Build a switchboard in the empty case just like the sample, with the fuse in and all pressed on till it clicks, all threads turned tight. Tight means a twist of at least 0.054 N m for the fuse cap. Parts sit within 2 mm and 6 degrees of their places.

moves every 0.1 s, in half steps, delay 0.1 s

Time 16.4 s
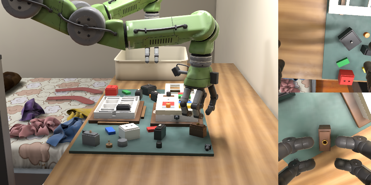C515 R542589508499600500560501580027t518479630i518522630m482522630r482478630e465522504 L513568641499600500495500400126t518574647i518426647m482426647r482574647e443521612

hold
hold
R498508498500502498500 L498498498
R496516498
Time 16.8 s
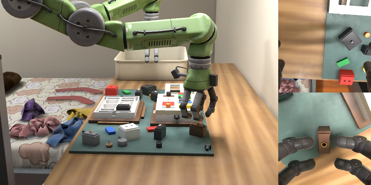C515 R542590509500600500560500580027t518479630i518522630m482522630r482478630e465523504 L513568641500600500495500400126t518574647i518426647m482426647r482574647e443521612

R496522498502502500500
R496524498
R498522498
R498516500
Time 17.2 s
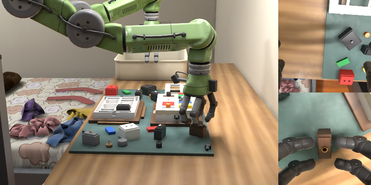C515 R542595509500600500561500579027t518479630i518522630m482522630r482478630e465524504 L513568641500600500495500400126t518574647i518426647m482426647r482574647e443521612

hold
hold
hold
R498500498
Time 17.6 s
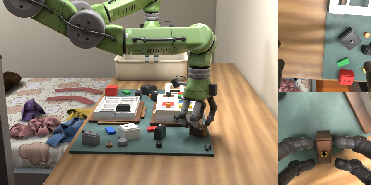C515 R542597509500600500561500579027t518479630i518522630m482522630r482478630e465524504 L513568641500600500495500400126t518574647i518426647m482426647r482574647e443521612

R498500498t500504500i500498500m500498500r500502500
Rt500506500i500492500m500492500r500508500
Ri500489500m500489500r500511500
Ri500495500m500495500r500505500
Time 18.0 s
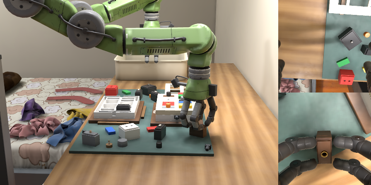C515 R542597509500600500561500579018t518483630i518518630m482518630r482482630e465524504 L513568641500600500495500400126t518574647i518426647m482426647r482574647e443521612

Rt500498500i500499500m500500499r500501500
Rt500501498i500496497m500496497r500505497
Rt500502498i500494496m500494496r500506496
Rm500493497r500507497
